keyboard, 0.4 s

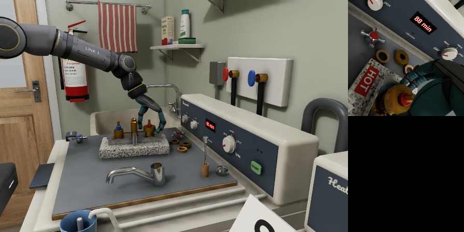R -82 243 786, -15 99 1, 99 15 -7, 48, tips 13 9 105, 21 69 106, 6 69 106. Base. Camera 335, 0 25 97, 100 0 0

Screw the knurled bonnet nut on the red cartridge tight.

> a1 w1 q46 x1 thumb 0 1 0 index -1 0 -1
